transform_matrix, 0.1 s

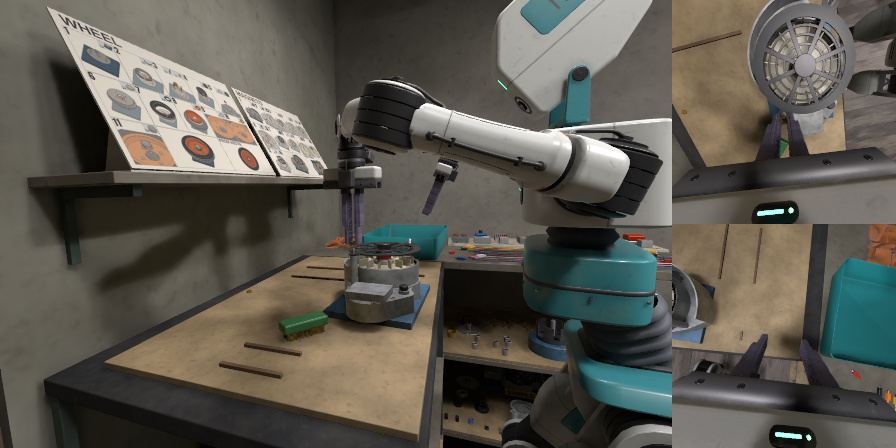R 428 -320 1064, 38 5 -93, 14 -99 0, 60. L 487 145 1032, 0 0 -100, -100 -10 0, 12. Base. Camera 154 806 1153, 50 -86 -11, -87 -50 -3
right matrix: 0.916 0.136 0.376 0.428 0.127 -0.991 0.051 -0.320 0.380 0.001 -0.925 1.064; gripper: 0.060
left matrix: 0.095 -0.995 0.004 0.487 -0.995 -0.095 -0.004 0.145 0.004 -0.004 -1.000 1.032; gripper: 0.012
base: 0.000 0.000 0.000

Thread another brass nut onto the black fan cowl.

right matrix: 0.916 0.136 0.376 0.428 0.126 -0.991 0.051 -0.320 0.380 0.001 -0.925 1.064
left matrix: 0.095 -0.995 0.005 0.487 -0.995 -0.095 -0.003 0.145 0.004 -0.004 -1.000 1.022; gripper: 0.000
